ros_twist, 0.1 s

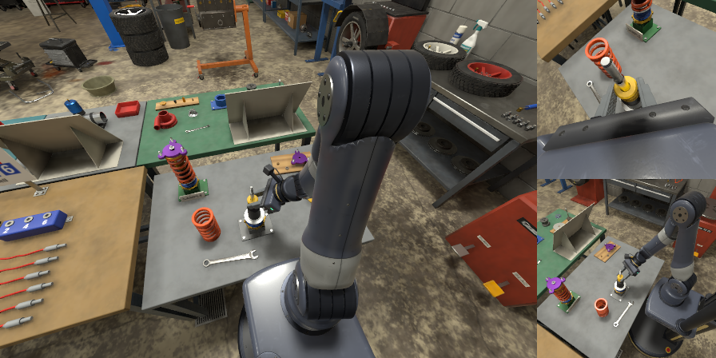R 384 85 213, 37 65 -66, 87 -50 0, 37. Base. Head -16 52. Camera 13 133 802, 60 -17 -79, -27 -96 0

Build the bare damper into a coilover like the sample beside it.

twist: {linear: {x: -0.003, y: -0.002, z: -0.042}, angular: {x: 0.00, y: 0.00, z: 0.00}}
gripper: {position: 0.029}
cmd_vel: {linear: {x: 0.000, y: 0.000}, angular: {z: 0.00}}
head: {pan: 0.00, tilt: 0.00}
